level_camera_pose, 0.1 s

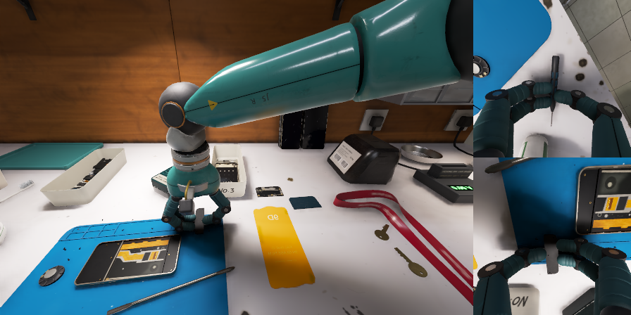R -77 293 251, -3 100 0, -99 -3 -13, 13, tips 0 -16 129, 12 14 130, -12 14 130. L -376 291 95, 1 100 2, -64 2 -77, 2, tips 0 12 130, 12 -8 131, -12 -8 131. Base. Head -1 29. Camera 1047, 0 48 88, 100 0 0
R481573313497600500401497487013t500500500i500500500m500500500 L406573274501600502436502423002t500500500i500500500m500500500 B500500500 E500500

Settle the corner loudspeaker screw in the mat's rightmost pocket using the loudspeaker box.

R481573313497600500401497487011t500501499i500499500 L406573274501600502436502423000t500496497i500505497m500505497 E500499
